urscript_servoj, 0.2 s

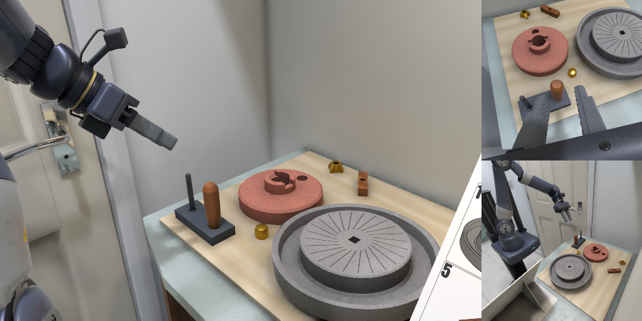R joints -67 23 100 -53 64 -84, 361 303 212, 68 -22 -70, -10 -97 20, 32. Torso joints 528. Base. Camera 101 -286 486, 50 74 -45, 81 -59 -7
servoj([-1.1700, 0.4063, 1.7490, -0.9182, 1.1143, -1.4673])
rq_move(181)
set_torso([0.528])
set_base([0.000, 0.000, 0.0000])

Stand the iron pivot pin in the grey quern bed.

servoj([-1.0941, 0.4618, 1.7004, -0.8111, 0.9445, -1.5624])
